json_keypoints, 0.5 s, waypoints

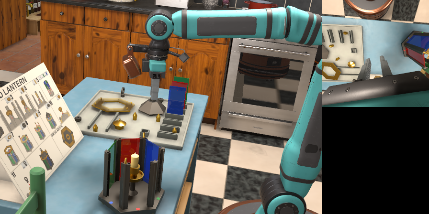R 529 -115 232, 0 1 -100, 10 100 1, 27. Camera 789 1118 731, -21 -89 -39, -98 19 8
{"arm": {"points": [528.6, -116.4, 352.4, 526.2, -138.4, 232.2, 530.8, -92.1, 232.6]}}

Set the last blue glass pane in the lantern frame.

{"arm": {"points": [431.1, -297.0, 340.8, 425.2, -318.9, 220.7, 437.8, -274.1, 220.9]}}
